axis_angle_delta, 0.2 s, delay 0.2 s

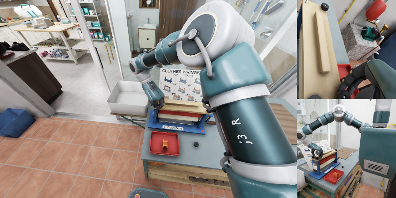R 504 25 200, 0 1 -100, -60 -80 -1, 17, tips 16 30 125, 24 61 125, 7 63 125, -10 43 56, -22 42 51. Base. Camera 134 10 622, 69 10 -72, 14 -99 0

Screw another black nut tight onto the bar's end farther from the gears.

position: -0.2 0.0 -0.1; rotation: 0.00 0.00 1.00 26.1; gripper: 2.1; thumb: 0.0 -0.2 0.0; index: 0.0 0.2 0.0; middle: 0.0 0.1 0.0; ring: 0.0 0.0 0.0; little: 0.1 0.0 0.0
base: 0.0 0.0 0.0
